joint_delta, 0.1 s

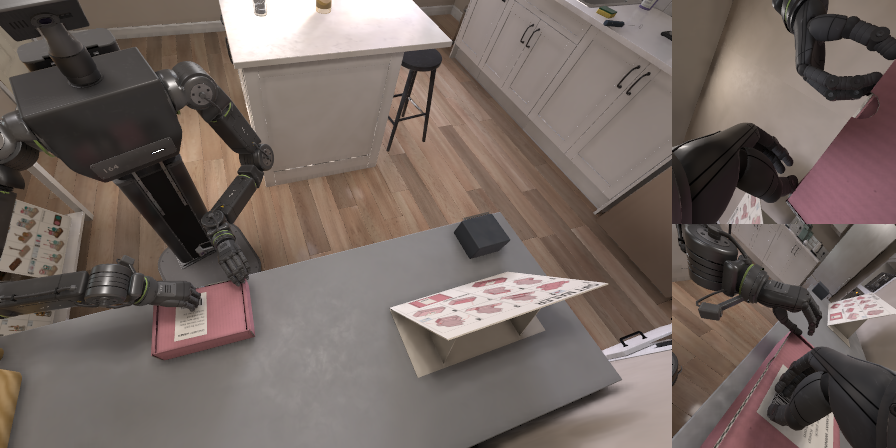R joints 53 44 -67 112 68 -63 -7, 450 -75 900, -2 -6 -100, 37 93 -6, 15, tips 12 23 105, 17 49 104, 3 52 104, -11 56 102, -23 58 92. L joints 5 26 -51 112 -78 -49 82, 488 63 910, 88 3 -47, -46 18 -87, 11, tips 13 -29 104, 18 -53 105, 3 -53 105, -10 -53 102, -23 -55 92. Torso joints 742. Base. Camera 867 42 1689, -41 37 -84, 60 80 7

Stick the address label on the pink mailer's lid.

R515468500442516496470503t500500500i501504501m500504502r500500500l500500500 L501500500497500501502512t500512502i500500500m499500500r500500500 B500500500
